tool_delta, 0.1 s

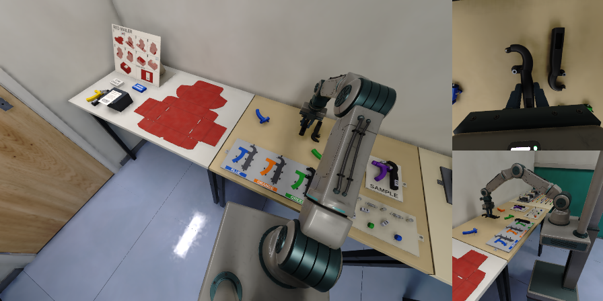R 428 681 615, 1 100 0, 88 -1 -48, 25. Base. Camera 1563, 0 84 55, 100 0 0

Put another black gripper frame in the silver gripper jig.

R443495481500500500475 B500500500
